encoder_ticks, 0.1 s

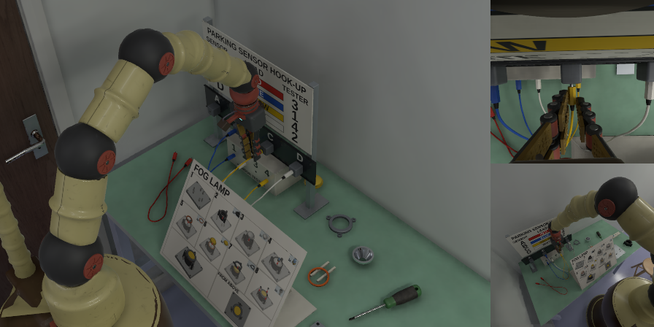R joints -17 27 28 80 -2 40 16, 664 186 169, 9 0 -100, 3 -100 0, 11. Torso joints 280. Camera -228 -933 1496, 44 57 -69, 77 -64 -4
1857,2350,2364,2958,2025,2506,2235,11,280

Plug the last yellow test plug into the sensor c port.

1859,2360,2359,2945,2025,2509,2232,0,280
